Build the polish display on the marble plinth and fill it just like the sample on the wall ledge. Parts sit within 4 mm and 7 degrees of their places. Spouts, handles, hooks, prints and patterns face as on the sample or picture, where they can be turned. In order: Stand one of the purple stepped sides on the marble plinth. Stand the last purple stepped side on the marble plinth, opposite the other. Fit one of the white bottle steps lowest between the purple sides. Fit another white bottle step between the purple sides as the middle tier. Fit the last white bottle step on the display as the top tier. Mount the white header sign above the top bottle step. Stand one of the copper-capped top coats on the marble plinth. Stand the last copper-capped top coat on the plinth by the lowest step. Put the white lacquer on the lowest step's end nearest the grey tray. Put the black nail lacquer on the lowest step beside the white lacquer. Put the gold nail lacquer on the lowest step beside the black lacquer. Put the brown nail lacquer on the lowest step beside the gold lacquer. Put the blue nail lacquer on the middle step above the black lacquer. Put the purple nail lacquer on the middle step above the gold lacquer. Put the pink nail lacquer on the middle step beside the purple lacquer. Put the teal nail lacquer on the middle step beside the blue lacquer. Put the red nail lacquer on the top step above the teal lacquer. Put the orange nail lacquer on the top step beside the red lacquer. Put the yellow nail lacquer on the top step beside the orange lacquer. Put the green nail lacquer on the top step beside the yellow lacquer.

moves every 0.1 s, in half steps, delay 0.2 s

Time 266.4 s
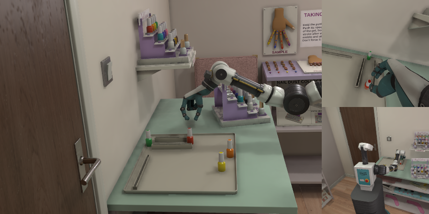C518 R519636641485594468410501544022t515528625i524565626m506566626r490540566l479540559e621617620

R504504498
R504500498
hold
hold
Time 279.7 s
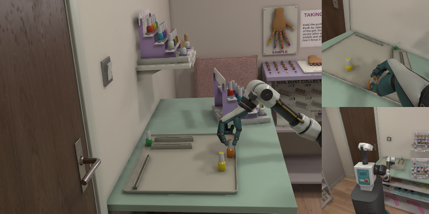C518 R553648603493594467402500521012t515532625i524559626m507561625r490540566l479539559e645648602

Rt501511497i499496498m500494498r500500497l501500497
Rm500494498r500500497l501501497
R502488499r500500497l501501498
R503472501t500511497r500500497l500500498
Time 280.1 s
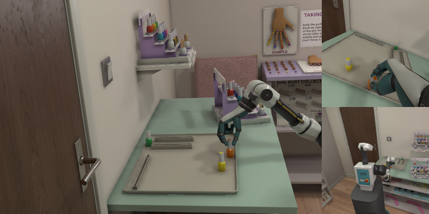C518 R553648603493594467402500521011t515534625i524559625m506560625r490540562l479539556e645648602

R504450516501502502500r500500497l500500498
R509434538502506504500t500512496m500493497l500500498
R517426561503508505500i499495498r500501497l500501498
R520420577503510505500
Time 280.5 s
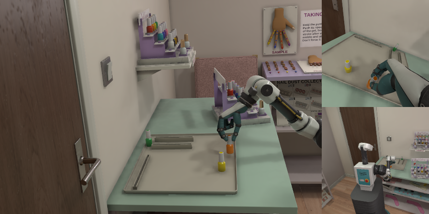C518 R554640606492594468402499522011t515534625i523560625m506560626r490540559l479540553e642646605

R522418585503512505500l500501499
R522418585501514506500r500501499l500501499
R526420584501516506500t500513496
R529422584502520504500r499502499
